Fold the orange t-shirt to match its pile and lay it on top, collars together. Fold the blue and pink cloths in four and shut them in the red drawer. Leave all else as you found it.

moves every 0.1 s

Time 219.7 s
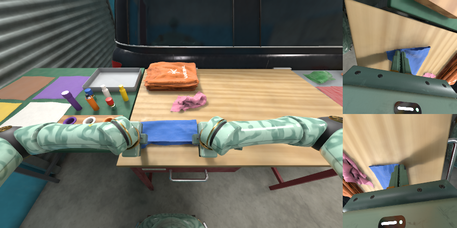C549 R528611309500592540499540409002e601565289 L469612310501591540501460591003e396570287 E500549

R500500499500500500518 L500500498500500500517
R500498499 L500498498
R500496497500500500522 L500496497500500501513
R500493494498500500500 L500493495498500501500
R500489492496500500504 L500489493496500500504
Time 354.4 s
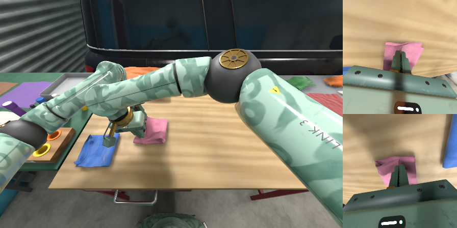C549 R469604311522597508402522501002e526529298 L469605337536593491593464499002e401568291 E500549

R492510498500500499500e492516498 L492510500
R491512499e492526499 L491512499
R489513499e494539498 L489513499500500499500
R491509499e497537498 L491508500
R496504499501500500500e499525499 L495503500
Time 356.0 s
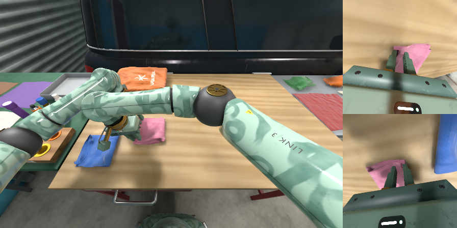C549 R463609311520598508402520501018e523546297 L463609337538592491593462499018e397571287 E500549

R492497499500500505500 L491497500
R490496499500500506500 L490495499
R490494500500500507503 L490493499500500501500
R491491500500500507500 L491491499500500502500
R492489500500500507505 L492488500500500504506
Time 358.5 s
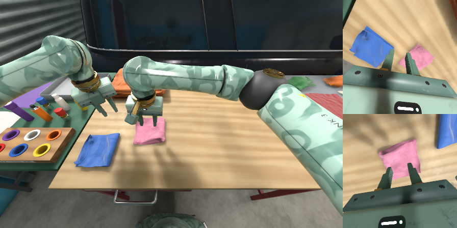C549 R478593319493600504400493501043e553543305 L440586327506600506584492553030e380545281 E500549

R514504508498500501500 L488497488503484500500
R514504508499500501500 L488497488503484500500
R514504507499500502503 L489497487503483501500
R514505507 L489497488503483501500
R512505506499500501500 L490498488502484500500
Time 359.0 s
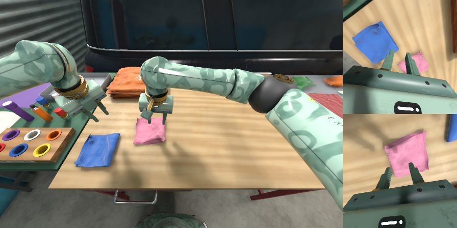C549 R485596323490600501400490501046e561546305 L434584321502599513565489575030e374542273 E500549

R508505504 L492498489503485499500
R506505503499500501500 L493499489504485498500
R504506501 L494499490504486497500
R503506501 L495499490504486497500
R502506501 L496500490505487497500
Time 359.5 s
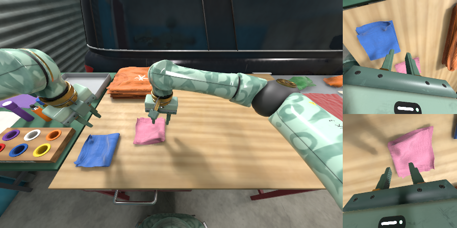C549 R488599325489599500401489501046e564549305 L430584315501598520542481589030e369541265 E500549

R502506501 L496500490505486497500
R502506500 L495499490504486497500
R502506500500500501500 L495499490504486497500
R502506500 L495500490505486497500
R502506500 L496500490504488497500
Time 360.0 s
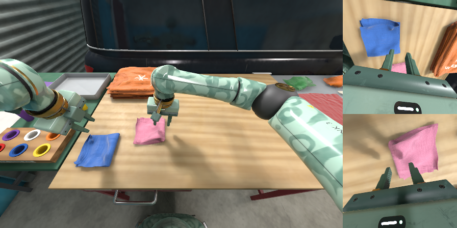C549 R489602326488599500401488501046e565551305 L428584310501596529516472594030e366541257 E500549

L498499494503492498500
L499499498501497499500
hold
hold
R499509498501500500503
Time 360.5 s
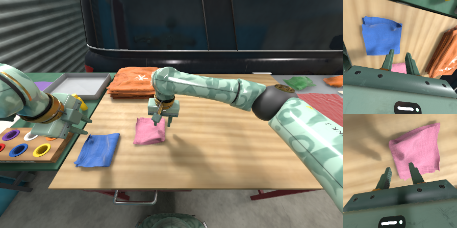C549 R489603326488599500401488501046e565552305 L427584309500595531509469595030e365541255 E500549

R498518497
R497521497
R498517498e498515497
R499512499
R500509499
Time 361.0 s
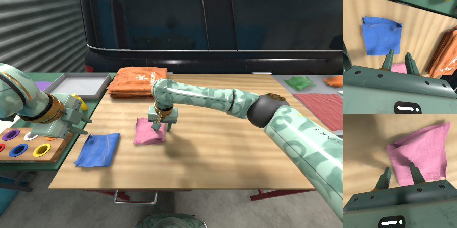C549 R488612325488599500401488501049e564559303 L427584309500595531509469595030e365541255 E500549

hold
hold
hold
R499503499499500501495
R498503499499500501490
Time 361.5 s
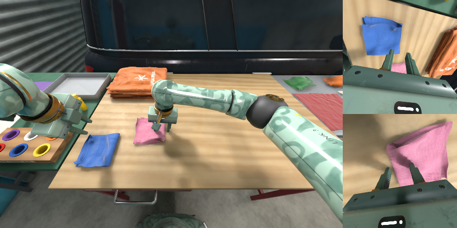C549 R488613325489599500401489501040e564559303 L427584309500595531510469595030e365541255 E500549

R497503499
R496502500500500501494 L500500500
R495502500
R495502500500500501494
R495502500
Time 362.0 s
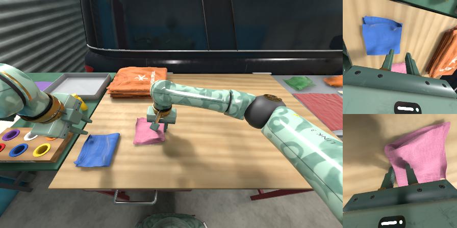C549 R487613325489599500401489501029e562559303 L427584309500595531510469595030e365541255 E500549

R495502499500499501494
R495502499
R495502500500500501495
R495502500
R496502500500500500495
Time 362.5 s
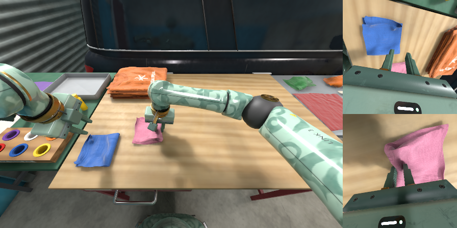C549 R485613325488599500401488501019e561559303 L427584309500595531510469595030e365541255 E500549

R497502500
R497502500500500500493
R496502500500500501493
R495503499500500500495
R496503499500500500495
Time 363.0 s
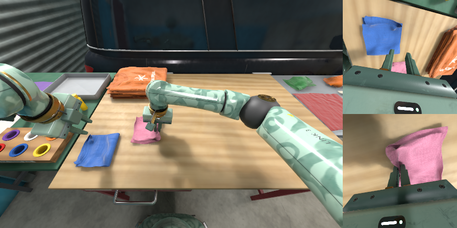C549 R483613325488599500401488501006e559559303 L427584309500595531510469595030e365541255 E500549

hold
hold
R500501500
R499495500
R496487499
R492477499500500497500
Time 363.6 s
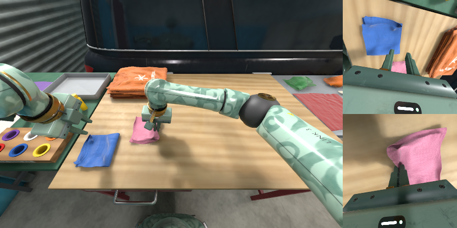C549 R482611324488599500401488501003e558558304 L427584309500595531510469595030e365541255 E500549

R490472500500500495500
R493480500500500496500
R497492500500500498490
hold
hold
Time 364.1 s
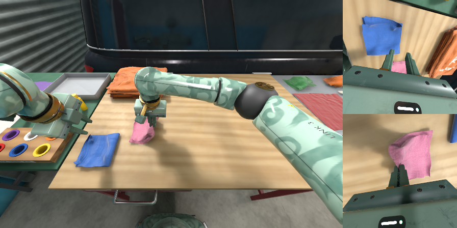C549 R479603325493600500400493501003e552551305 L427584309500595531510469595030e365541255 E500549

hold
hold
hold
R507507499500500502500
R513514499500500504500
R517517499500500505500
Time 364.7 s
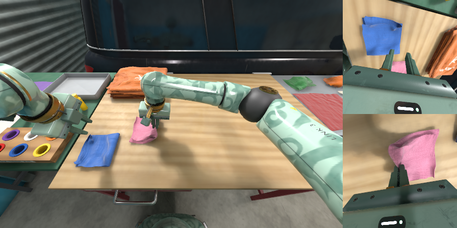C549 R482607325490599500401490501003e557553304 L427584309501595531509469595030e365541255 E500549

R517516499500500504513
R512511499500500503500
R506504500500500501514
R501497500500500499500
R500493500500500497516
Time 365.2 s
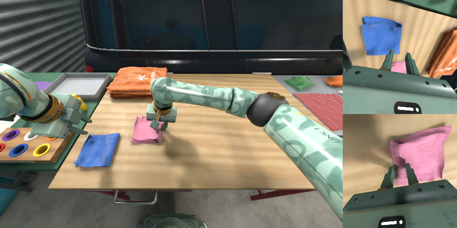C549 R486610325487599500401487501044e564557304 L427584309500595531509469595030e365541255 E500549

R498488499500500496500
R496484499500500494504
R494485500500500495500
R494490500500500497500
R497495499500500498500
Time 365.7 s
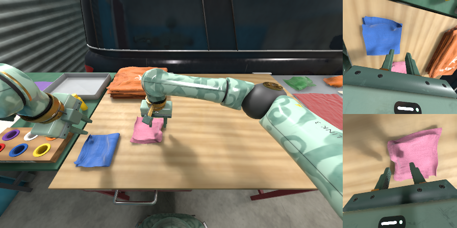C549 R484604325494600500400494501050e558551305 L427584309500595531510469595030e365541255 E500549

hold
hold
R500500500
R500501500500500500506
R501508500
R503516501500500499500
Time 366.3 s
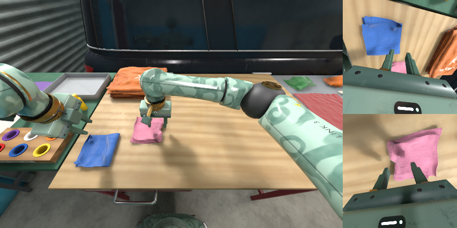C549 R484605325495600500400495501056e557551305 L427584309500595531509469595030e365541255 E500549

R503519501e498515498
R501517500500500499500
R500513500
R500510500
hold
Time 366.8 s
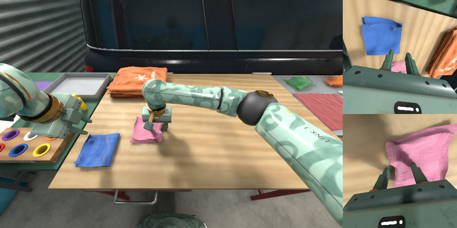C549 R485613325497600500400497501056e556556304 L427584309500595531509469595030e365541255 E500549

R501502499
hold
hold
hold
R499502500500500499495
R498502500500500499490
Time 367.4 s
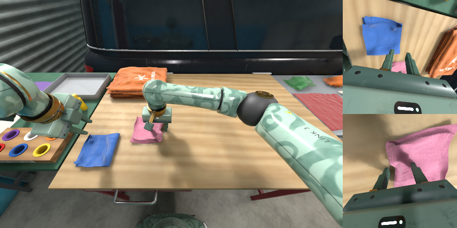C549 R485613325496600500400496501056e556557304 L427584309500595531509469595030e365541255 E500549

R497502499
R498502499500500500495
R497502499
R497502499500500499494
R497502499
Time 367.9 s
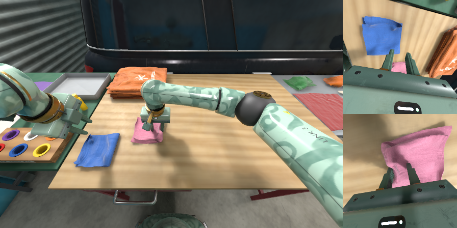C549 R483613325496600500400496500035e555556304 L427584309500595531510469595030e365541255 E500549

R497502500500500499496
R497502500
R497502499
hold
hold
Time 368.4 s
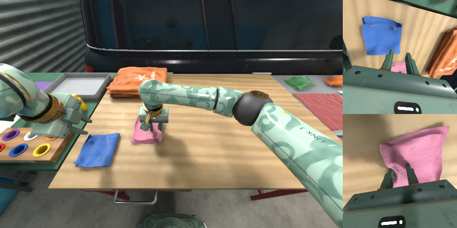C549 R482613325497600500400497500030e553556304 L427584309500595531510469595030e365541255 E500549

hold
R498502499500500500495
R497502499499500500490
R497502500
R497502500500500500495
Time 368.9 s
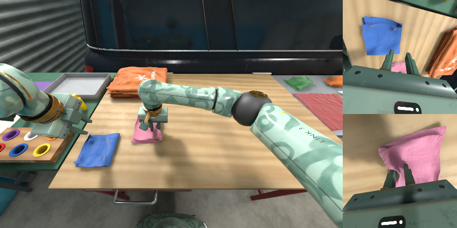C549 R481613325497600500400497500020e552556304 L427584309500595531510469595030e365541255 E500549

R497502499
R497502499500500500492
R495502499500500500492
R494503499
R495503499
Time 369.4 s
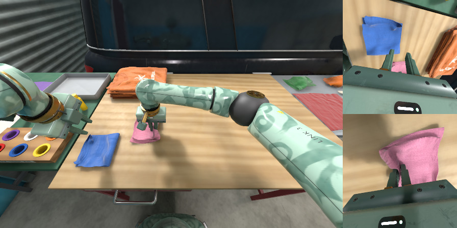C549 R479613325497600500400497500008e550556304 L427584309500595531509469595030e365541255 E500549

hold
hold
R499502499
R498496499
R497488499
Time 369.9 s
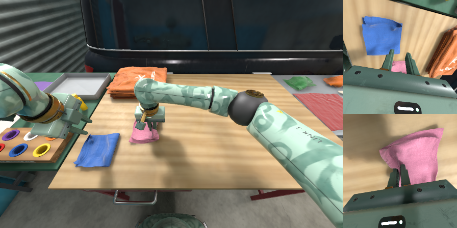C549 R478611325497600500400497500006e550555303 L427584309500595531510469595030e365541255 E500549

R494479500500501498500
R493475500500501496495
R494482499500500497500
hold
hold
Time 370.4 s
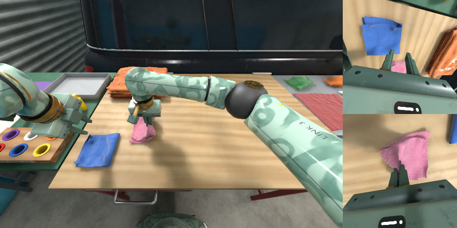C549 R476604325500600500400500501003e545549304 L427584309500595531510469595030e365541255 E500549

hold
hold
hold
R498492500
R496485500
R495481499
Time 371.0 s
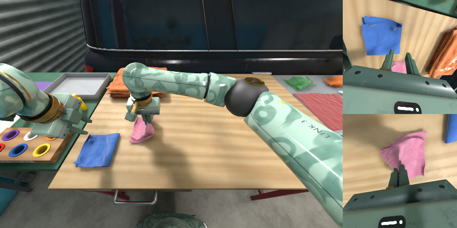C549 R475600325500600500400500501003e544547304 L427584309500595531509469595030e365541255 E500549

R496482499
R499481500
R500482499
R502482499
R503482498
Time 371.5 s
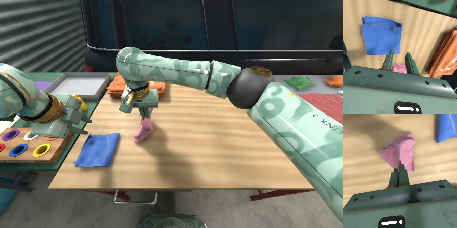C549 R474591325500600500400500501003e544540304 L427584309500595531509469595030e365541255 E500549

R504481499
R505482498
R507483497
R510483497e510492501
R512483496
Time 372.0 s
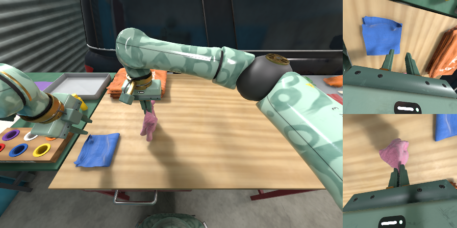C549 R478582324500600500400500501003e547535305 L427584309501595531509469595030e365541255 E500549

R513484495
R514486496
R514487496
R514489496
R515491495
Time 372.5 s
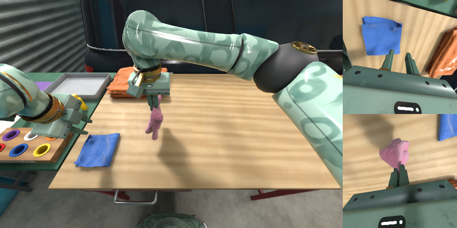C549 R485575322500600500400500501003e555530305 L427584309501595531509469595030e365541255 E500549

R516494495
R516495495
R516495496
R515496496
R509498497
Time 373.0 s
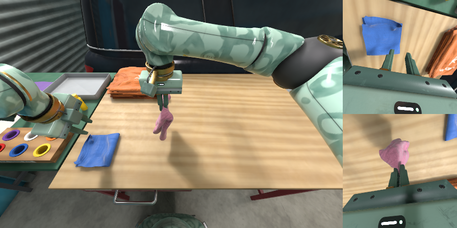C549 R493573320500600500400500501003e563527305 L427584309501595531510469595030e365541255 E500549

R503499498
hold
hold
hold
B495500500
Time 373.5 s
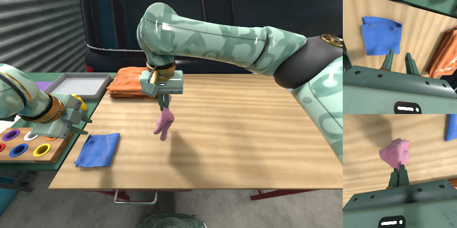C549 R493573320500600500400500501003e564527305 L427584309500595531509469595030e365541255 E500549

B484501500
B469501499
B455502499
B445502500
B440502500
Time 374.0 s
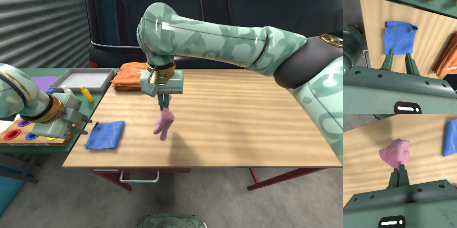C549 R493573320500600500400500501003e564527308 L427584309500595531510469595030e365541258 E500549

B438502499
B441502499
B447502499
B458502500
B471502500
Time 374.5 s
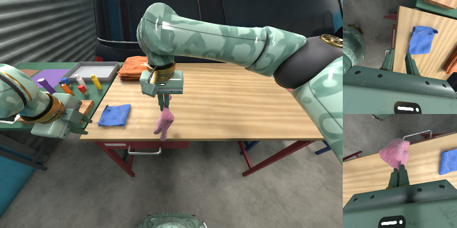C549 R493573320500600500400500501003e564527307 L427584309500595531509469595030e365541257 E500549

B486501500
hold
hold
hold
hold
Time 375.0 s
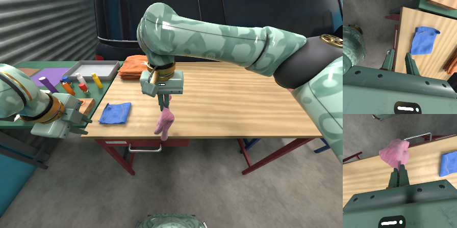C549 R493573320500600500400500501003e564527305 L427584309500595531509469595030e365541255 E500549

hold
hold
hold
hold
hold
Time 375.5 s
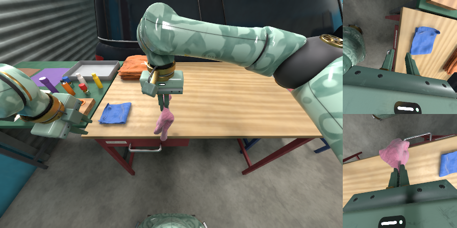C549 R493573320500600500400500501003e564527305 L427584309500595531509469595030e365541255 E500549

hold
L509513495495500495503
L519526491490499490506
L523533489488499488500
L522532489489499488500
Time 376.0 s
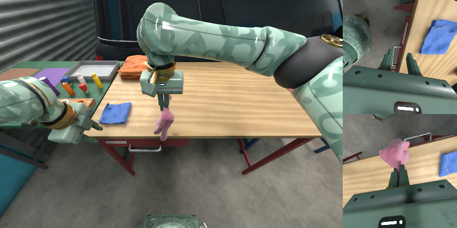C549 R493573320500600500400500501003e564527305 L434595305513598518505481598036e366544257 E500549

L521532489495500487500
L521531489502501487500
L520531489505501487500
L519530490506501487500
L519529491506502487500
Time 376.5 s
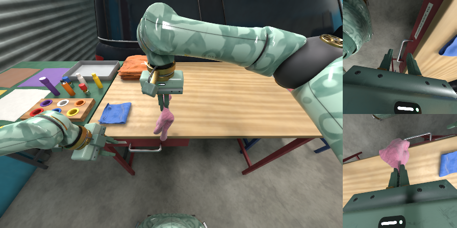C549 R493573320500600500400500501003e564527305 L445612300535591520502478598036e365550252 E500549

L517527492506502487500
L515524494509502490500
L513521496512502492500
L512517497514503493500
L510515498515504494500
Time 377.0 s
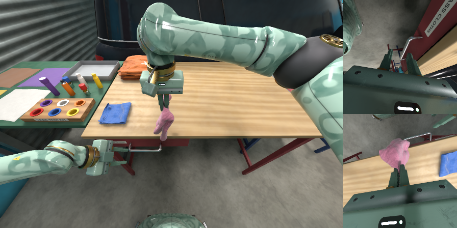C549 R493573320500600500400500501003e564527305 L452623298551579533501460592036e364555247 E500549

L510514499515504494500
L511514499514503493500
L510514499514503493500
L509512498514503495500
L508509498515501499500
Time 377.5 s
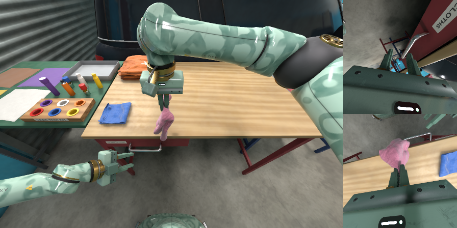C549 R493573320500600500400500501003e564527305 L458630297561563548501439579036e365563243 E500549

L508506499515498502500
L507503501515496503500
L506501502515496504500
L505500502515496504500
L505499502515495504500
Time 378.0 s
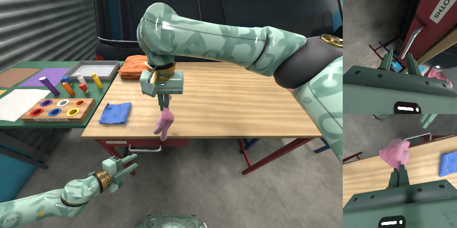C549 R493573320500600500400500501003e564527305 L461632298554551567500420560036e369574236 E500549

L505498503514494504500
L506498504513493504500
L505497505513492504500e514523493
L504496506513492504500e515522493
L504496506513492504500
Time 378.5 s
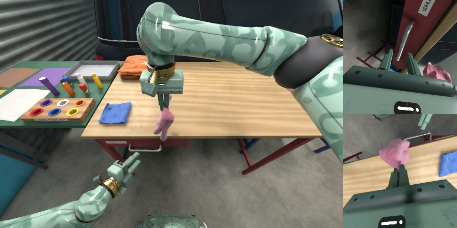C549 R493573319500600500400500501003e564527305 L463631300541536584500408540036e376586231 E500549

L504496505512493504500
L503498503508495502500
hold
hold
hold
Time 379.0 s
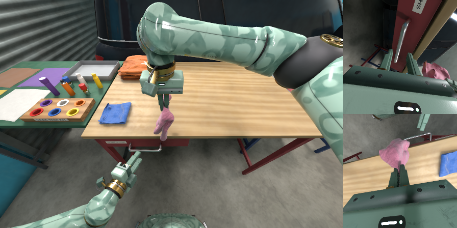C549 R493573320500600500400500501003e564527305 L464630301535529589500405531036e380592228 E500549

L504505511500500500497
L508509521
L509510523
L507507519500500500497
L506504514
